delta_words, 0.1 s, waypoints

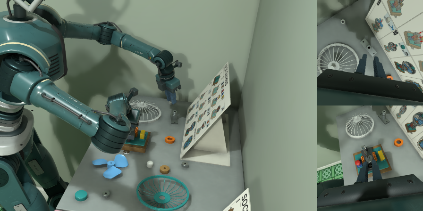R -51 776 1316, 18 75 64, 96 0 -26, 12. L 117 770 1538, 25 95 19, 61 0 -79, 21. Base. Camera 882, 4 46 89, 100 -8 0

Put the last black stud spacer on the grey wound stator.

R down 5 close 12 L near 1 tipaway 0 B501500500
